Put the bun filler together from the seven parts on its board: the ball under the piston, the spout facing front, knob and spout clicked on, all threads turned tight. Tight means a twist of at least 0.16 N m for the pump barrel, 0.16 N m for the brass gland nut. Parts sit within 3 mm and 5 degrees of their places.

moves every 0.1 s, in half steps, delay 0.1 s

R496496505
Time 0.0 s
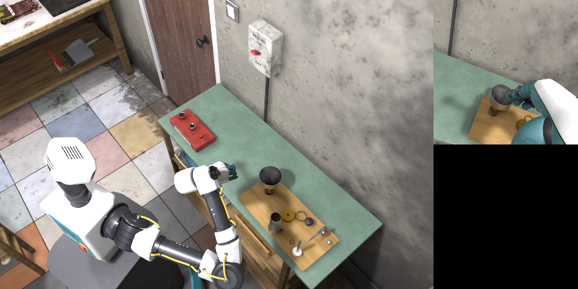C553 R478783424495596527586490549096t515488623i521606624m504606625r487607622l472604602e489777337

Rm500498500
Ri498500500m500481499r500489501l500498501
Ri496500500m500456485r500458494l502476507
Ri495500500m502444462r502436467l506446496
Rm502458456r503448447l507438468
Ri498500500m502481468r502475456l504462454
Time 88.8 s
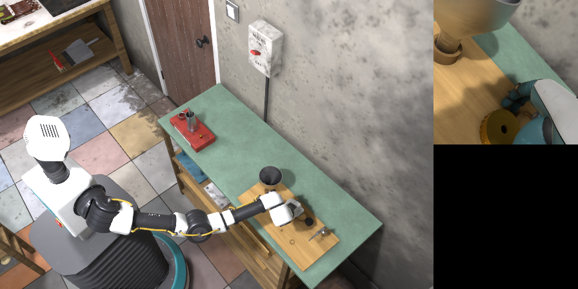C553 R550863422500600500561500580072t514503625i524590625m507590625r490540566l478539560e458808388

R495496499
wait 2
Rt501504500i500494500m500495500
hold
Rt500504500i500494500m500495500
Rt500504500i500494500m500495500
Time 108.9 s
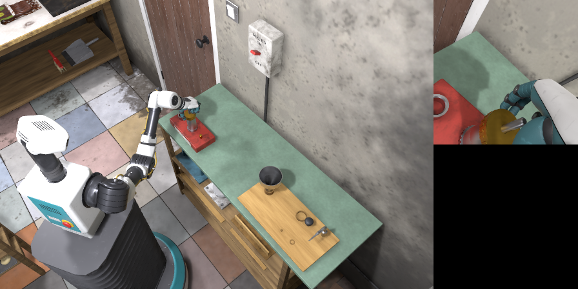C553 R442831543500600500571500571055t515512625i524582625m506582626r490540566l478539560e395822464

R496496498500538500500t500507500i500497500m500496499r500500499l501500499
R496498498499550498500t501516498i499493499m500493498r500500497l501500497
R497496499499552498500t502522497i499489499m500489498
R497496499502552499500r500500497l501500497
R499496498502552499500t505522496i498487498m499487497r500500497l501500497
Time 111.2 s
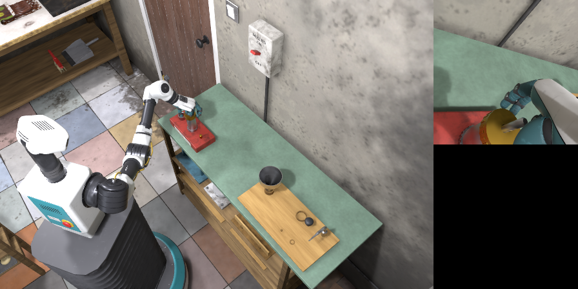C553 R442831543500600499600500505067t514505624i525588625m506587625r490540559l479540554e392811471

hold
Rr500500502l500500502
R497488499r500500502l500500502
R497470499r500500502
R497450499r500500502
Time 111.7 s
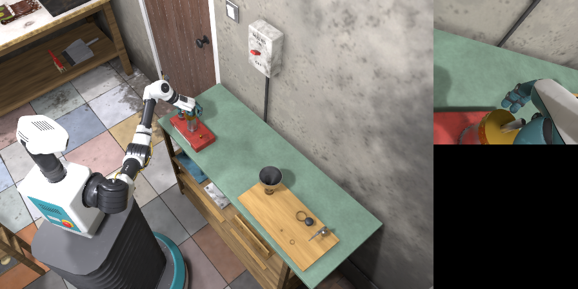C553 R442830543500600499600500505070t515504624i524589625m506589625r490540564l478540558e392811471

R497436499l501500501
R496434498
R496440498l500499501
R496458498
R497476499
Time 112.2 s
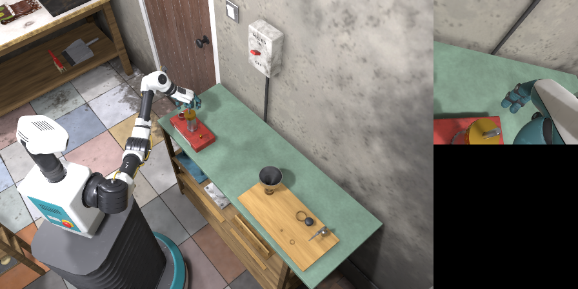C553 R442816542500600500600500505070t515504624i524589625m506589625r490540566l479539559e393805474

hold
hold
hold
B500499500
B498495498
B496489496
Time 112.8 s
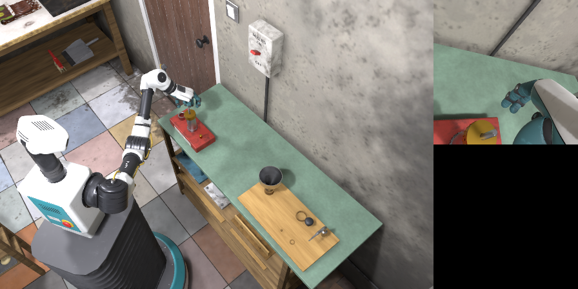C553 R442814543500600499600500505070t515504624i524589625m506589625r490540566l478539560e393803475

B494482495
B492476493
R504498495 B490469491
B488464489
B486460487
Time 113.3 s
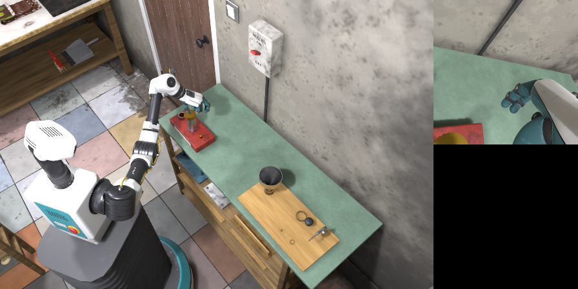C553 R455814533500600499600500503070t515504624i524589625m506589625r490540566l478539560e403804467

B484456486
B483453485
B483450484
B482448483
B482446483
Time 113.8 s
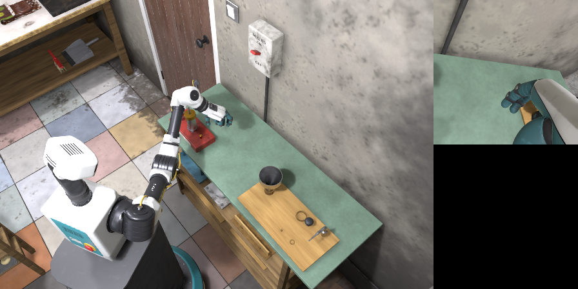C553 R481814511500600499600500497070t515504624i524589625m506589625r490540566l478539560e424804449

B482447484
B482448484
B482449484
B483452485
B484455486
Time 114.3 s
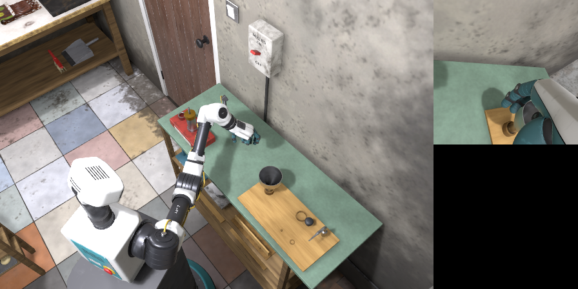C553 R509814485500600500600500492070t515504624i524589625m506589625r490540566l478539560e449804427

B485458487
B487463488
B489468490
B491474491
B493480493
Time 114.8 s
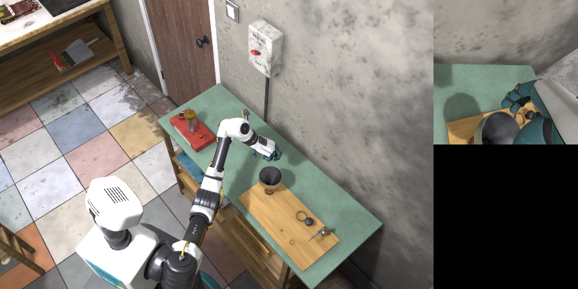C553 R528814465500600500599500487070t515504624i524589625m506589625r490540566l478539560e466803409

B496486496
B498492498
hold
hold
hold
